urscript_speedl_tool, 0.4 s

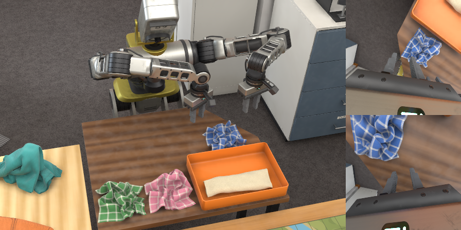R 121 1278 1400, 0 100 0, -73 0 -69, 34. L 318 1219 1394, 0 100 -1, -85 -1 -52, 36. Base. Camera 2164, 1 67 74, 100 -2 0

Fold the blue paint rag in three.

speedl(in_tool([0.037, -0.062, 0.054, 0.01, 0.00, -0.12]), a=5) # right
rq_move(175) # right
speedl(in_tool([-0.083, -0.030, 0.031, 0.00, 0.01, 0.37]), a=5) # left
rq_move(173) # left
set_base([0.000, 0.000, 0.000])
